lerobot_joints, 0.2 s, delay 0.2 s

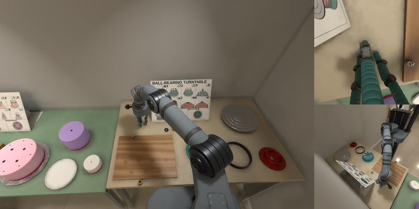R joints 3 -35 83 44 -17 62 75, 640 253 18, 0 0 -100, -87 -50 0, 33. Torso joints 866. Base. Camera 20 166 879, 68 -2 -73, -3 -100 0
{"j1.pos": 3.4, "j2.pos": -35.2, "j3.pos": 82.7, "j4.pos": 44.0, "j5.pos": -17.0, "j6.pos": 62.2, "j7.pos": 75.5, "grip.pos": 26, "t1.pos": 865.5, "forward.pos": 0.0, "left.pos": 0.0, "turn_left.pos": 0.0}

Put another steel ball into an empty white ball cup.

{"j1.pos": 3.6, "j2.pos": -35.5, "j3.pos": 82.5, "j4.pos": 44.2, "j5.pos": -17.0, "j6.pos": 62.1, "j7.pos": 75.6, "grip.pos": 9, "t1.pos": 865.5, "forward.pos": 0.0, "left.pos": 0.2, "turn_left.pos": 0.0}
